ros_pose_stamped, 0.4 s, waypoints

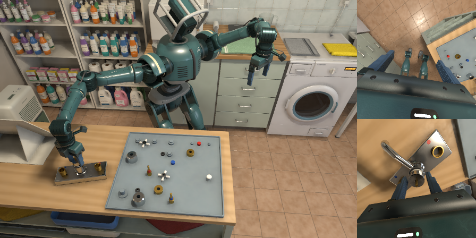R 170 -741 970, -1 0 -100, 91 42 -1, 48. L 494 86 1192, 0 0 -100, 0 -100 0, 110. Base. Camera 995 -834 1837, -56 48 -68, 66 75 -2
right_pose: {position: {x: 0.1704, y: -0.7415, z: 0.9698}, orientation: {x: -0.537, y: -0.844, z: 0.003, w: 0.002}}
right_gripper: {position: 0.0479}
left_pose: {position: {x: 0.4942, y: 0.0863, z: 1.1915}, orientation: {x: 1.000, y: 0.000, z: 0.000, w: 0.000}}
left_gripper: {position: 0.1100}
base: {forward: 0.0000, left: 0.0000, turn_left: 0.000}

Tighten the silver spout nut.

right_pose: {position: {x: 0.1704, y: -0.7417, z: 0.9697}, orientation: {x: -0.539, y: -0.842, z: 0.003, w: 0.002}}
right_gripper: {position: 0.0192}
base: {forward: 0.0001, left: 0.0001, turn_left: 0.000}
